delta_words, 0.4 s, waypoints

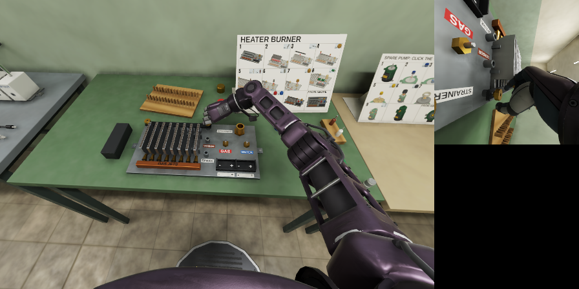R -32 472 464, -48 75 44, -76 -10 -65, 18, tips 12 18 104, 12 61 105, 5 37 61, -8 34 54, -18 33 50. Base. Camera 535, 0 81 59, 100 0 0

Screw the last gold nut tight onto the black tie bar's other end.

R right 6 up 19 away 7 tipnear 13 cw 23 tipleft 2 open 1t500500500i500500500m500500500r500500502l500500499 B500500500
